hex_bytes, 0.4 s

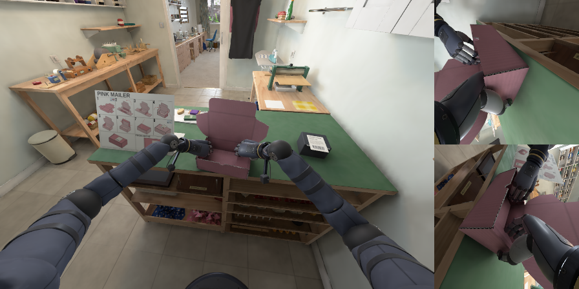R 138 497 470, 18 82 54, -93 -4 37, 44, tips 15 18 124, 21 79 125, 4 76 125, -13 75 122, -27 77 109. L -65 526 533, 11 67 73, -96 -10 24, 4, tips 13 -37 123, 17 -56 124, 4 -56 123, -13 -54 121, -28 -57 109. Base. Head 2 42. Camera 549, 0 67 74, 100 0 0

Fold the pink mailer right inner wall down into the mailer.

81D7BF83F8466ED7C6A527FC80E7FB7FD7DB8028017E47FF8007E78008017E6800800800800800800800FFF800800800800800800800800800800800800800800800800800800800800
